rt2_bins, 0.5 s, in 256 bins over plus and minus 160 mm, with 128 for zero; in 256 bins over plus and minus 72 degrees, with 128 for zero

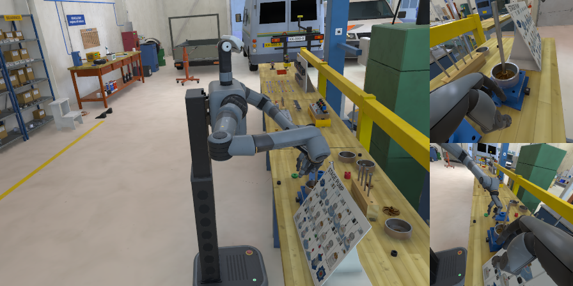R 332 -381 283, -32 27 -91, 64 77 0, 24, tips 17 27 124, 25 67 124, 6 67 125, -13 40 66. L 429 -48 111, -40 -18 -90, -57 82 8, 17, tips 16 -23 124, 26 -70 125, 6 -44 75, -13 -40 67. Base. Camera -37 -1557 933, 0 92 -38, 100 -3 -7

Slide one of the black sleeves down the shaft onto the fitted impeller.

0 128 128 128 128 128 128 190 128 128 128 128 128 128 128 128 128 128 128 128 81 181 91 127 127 106 210 128 128 128 128 128 128 128 128 128 128 128 128 128 128 128
